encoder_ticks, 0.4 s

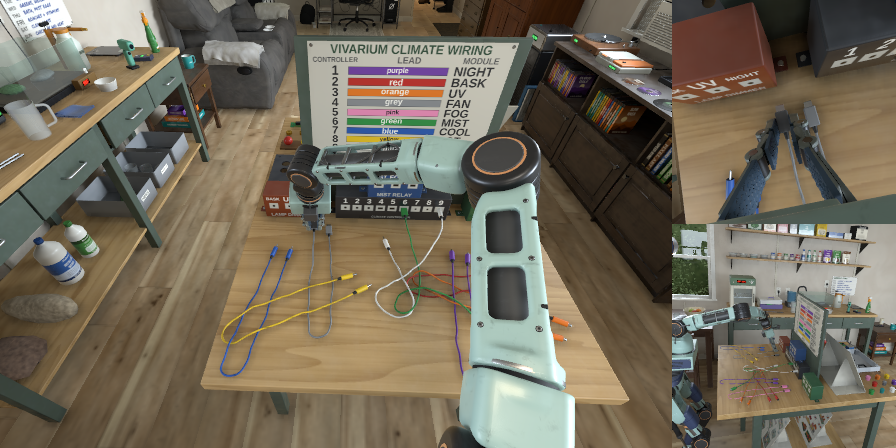R joints 17 71 69 89 -91 61 70, 643 227 41, 37 3 -93, 7 -100 -1, 17. Torso joints 379. Base. Camera 2 139 669, 71 3 -70, 4 -100 0
2241,2856,2828,3063,1009,2738,2849,17,379,0,0,2048

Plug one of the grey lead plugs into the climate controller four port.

2357,2794,2880,3126,1066,2754,2795,8,379,0,0,2048
